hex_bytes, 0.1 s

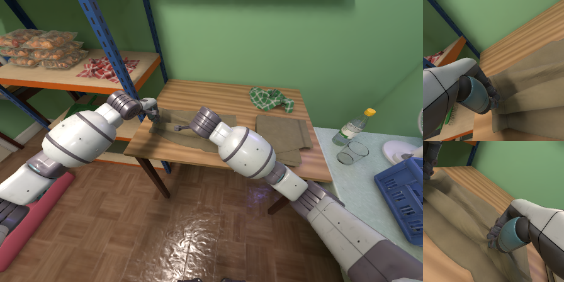R -37 553 498, 0 99 14, 4 -14 99, 0, tips 20 50 154, 31 65 156, 5 60 153. L -295 556 589, 0 99 14, -3 14 -99, 0, tips 18 -47 154, 29 -61 154, 4 -59 154. Base. Head 0 52. Camera 1386, 0 78 62, 100 0 0

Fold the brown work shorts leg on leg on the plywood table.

800800800800800800FFF8008008008008008008008008007FF7F48017F280280EFFF800800800800800800800800800800800800800800
